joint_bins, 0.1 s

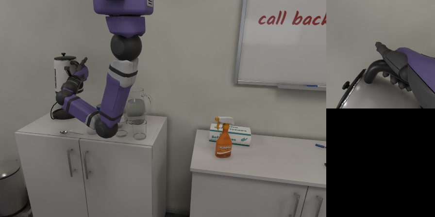R joints 107 13 110 61 -1 66, -388 -410 355, -66 -71 24, -72 69 8, 0, tips 65 96 79, 21 39 79, 5 32 71, -11 30 65, -27 33 62. Torso joints 271. Base. Camera 895 263 607, -93 -13 -35, -14 99 1

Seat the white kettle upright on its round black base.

127 128 128 128 128 128 0 128 128 128 128 128 128 128 128 128 128 128 128 128 128 128 121 128 128 128
